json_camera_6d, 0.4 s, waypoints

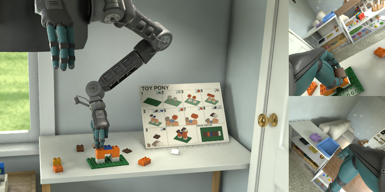R -184 -83 970, -3 96 26, 41 25 -88, 96, tips 15 -12 123, 21 106 124, 4 106 125, -13 107 122. L -193 195 1793, -4 96 26, -35 -26 90, 25, tips 15 -25 124, 24 -65 125, 6 -66 125, -10 -42 56. Base. Camera 1535, 3 -96 -26
{"right": {"position": [-0.184, -0.083, 0.970], "rotation": [0.912, -0.078, 0.402, 0.408, 0.253, -0.877], "gripper": 0.096, "thumb": [0.015, -0.012, 0.123], "index": [0.021, 0.106, 0.124], "middle": [0.004, 0.106, 0.125], "ring": [-0.013, 0.107, 0.122]}, "left": {"position": [-0.193, 0.195, 1.793], "rotation": [-0.936, 0.058, -0.346, -0.349, -0.258, 0.901], "gripper": 0.025, "thumb": [0.015, -0.025, 0.124], "index": [0.024, -0.065, 0.125], "middle": [0.006, -0.066, 0.125], "ring": [-0.010, -0.042, 0.056]}, "base": [0.000, 0.000, 0.000]}

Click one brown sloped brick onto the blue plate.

{"right": {"position": [-0.184, -0.083, 0.970], "rotation": [0.912, -0.077, 0.402, 0.408, 0.254, -0.877], "gripper": 0.096, "thumb": [0.015, -0.012, 0.123], "index": [0.021, 0.106, 0.124], "middle": [0.004, 0.106, 0.125], "ring": [-0.013, 0.107, 0.122]}, "left": {"position": [-0.193, 0.203, 1.795], "rotation": [-0.934, 0.052, -0.353, -0.354, -0.254, 0.900], "gripper": 0.011, "thumb": [0.019, -0.059, 0.111], "index": [0.021, -0.048, 0.119], "middle": [0.005, -0.050, 0.118], "ring": [-0.010, -0.043, 0.056]}, "base": [0.000, 0.000, -0.001]}
